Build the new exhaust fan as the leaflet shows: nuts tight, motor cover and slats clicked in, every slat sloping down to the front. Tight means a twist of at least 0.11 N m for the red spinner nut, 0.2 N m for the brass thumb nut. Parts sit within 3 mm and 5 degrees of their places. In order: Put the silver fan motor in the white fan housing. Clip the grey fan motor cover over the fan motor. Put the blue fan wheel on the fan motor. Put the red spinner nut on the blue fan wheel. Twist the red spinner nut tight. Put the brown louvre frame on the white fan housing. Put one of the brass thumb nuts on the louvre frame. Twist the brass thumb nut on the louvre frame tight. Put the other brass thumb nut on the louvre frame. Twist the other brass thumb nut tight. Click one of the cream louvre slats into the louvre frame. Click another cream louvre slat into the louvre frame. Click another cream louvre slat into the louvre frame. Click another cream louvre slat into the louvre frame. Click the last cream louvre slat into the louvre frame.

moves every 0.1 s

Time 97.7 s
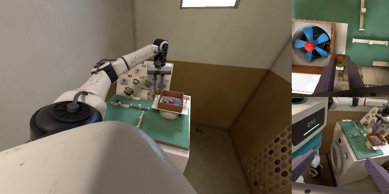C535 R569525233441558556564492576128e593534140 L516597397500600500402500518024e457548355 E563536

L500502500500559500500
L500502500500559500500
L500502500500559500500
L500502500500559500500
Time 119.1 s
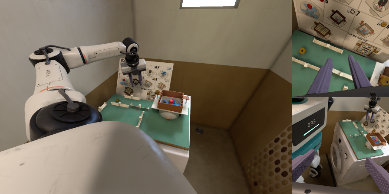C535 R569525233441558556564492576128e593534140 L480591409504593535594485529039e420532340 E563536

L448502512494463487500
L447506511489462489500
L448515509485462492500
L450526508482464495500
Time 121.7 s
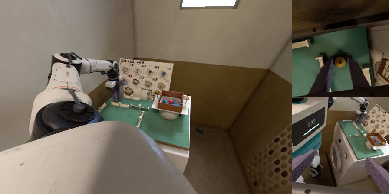C535 R569525233441558556564492576128e593534140 L445628414500600500533500594025e427537345 E563536

hold
hold
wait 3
L500496500
L500491500
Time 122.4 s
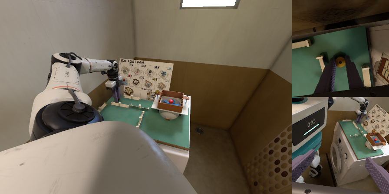C535 R569525233441558556564492576128e593534140 L445627414500600500533500594023e427537345 E563536

L500481500500499500500
L503470500501498500500e491497495
L509461499503492499500
L517457497506485497500
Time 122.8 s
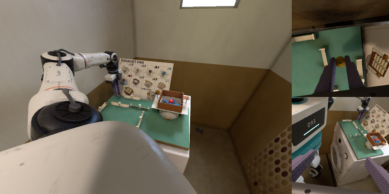C535 R569525233441558556564492576128e593534140 L448613414501600504524496597023e423535342 E563536

L529456495510475495500
L539456494512467492500
L544462493511462489500e487493488
L546471492510460486500e492498493
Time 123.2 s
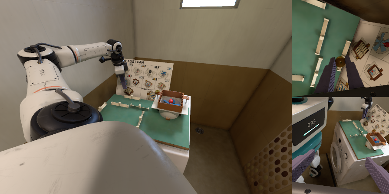C535 R569525233441558556564492576128e593534140 L465595412506597523474479594023e416530336 E563536

L547483491508459485500e498500498
L547491490505460485500e505504505
L547497488500460485500
L547497488497460485500
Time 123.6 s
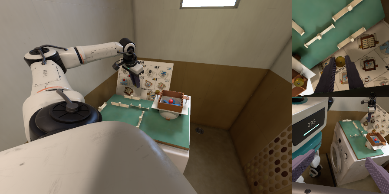C535 R569525233441558556564492576128e593534140 L485591407509594534421486560023e418532338 E563536

L546498488496461485500
L546498488496461486500
L546498487496461486500
L546498487496460486500
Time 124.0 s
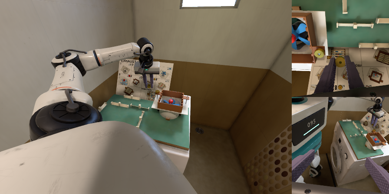C535 R569525233441558556564492576128e593534140 L505590402510594534401508506023e430537346 E563536

L546498488496460485500
L546498488496461485500
L546498487495461486500
L546497487494460487500
